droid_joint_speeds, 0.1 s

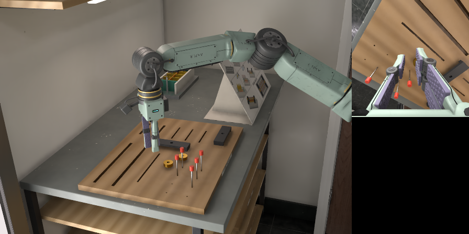R joints 35 122 -114 60 -51 89 5, 851 -70 121, -1 -1 -100, 22 -98 0, 20. Torso joints 617. Base. Camera 910 984 690, -11 -90 -42, -99 13 -3

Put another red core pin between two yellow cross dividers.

[0.38, -0.14, 0.74, 0.72, -0.45, 0.06, -0.27, 0.80, 0.002, 0.000, 0.000, 0.00]
